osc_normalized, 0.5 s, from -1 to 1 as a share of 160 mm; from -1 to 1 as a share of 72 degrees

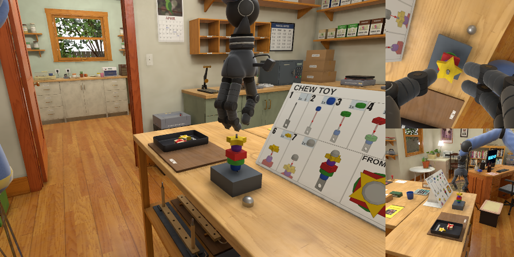R 542 -603 194, 1 0 -100, -98 19 -1, 38, tips 0 -31 176, 15 30 178, -15 29 178. Base. Camera -42 -854 354, 79 54 -28, 56 -83 -2

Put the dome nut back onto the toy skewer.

[-0.361, -0.332, -0.127, 0.002, 0.002, -0.096, 0.52, 0.000, -0.007, 0.000, 0.000, -0.006, 0.001, 0.000, -0.006, 0.000, 0.000, 0.000, 0.000]
